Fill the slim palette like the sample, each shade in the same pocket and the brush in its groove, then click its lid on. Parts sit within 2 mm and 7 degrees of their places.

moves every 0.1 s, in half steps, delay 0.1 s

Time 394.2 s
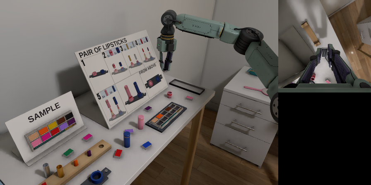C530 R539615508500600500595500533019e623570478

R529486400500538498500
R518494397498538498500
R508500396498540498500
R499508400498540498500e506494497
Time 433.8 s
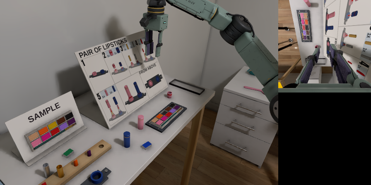C530 R517577463500600499422501563030e599555465

hold
hold
hold
hold
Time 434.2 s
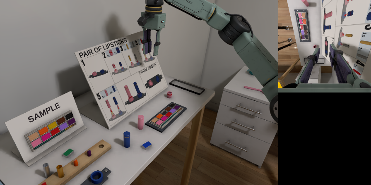C530 R516577464500600499422500563030e597555465

B500502500
B501505500
B501510500
B501514500
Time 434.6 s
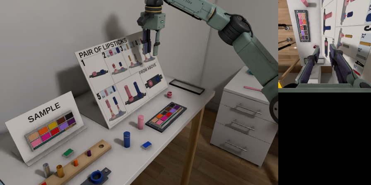C530 R515577463500600500422500563030e597555464

B501518500
B501522500
B502526500
B502529500
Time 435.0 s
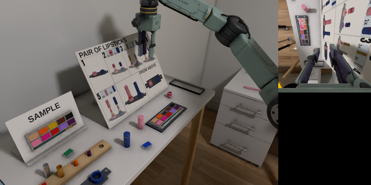C530 R510577458500600499423500563030e592555459

B502532500
B502535500
B503538500
B503540500
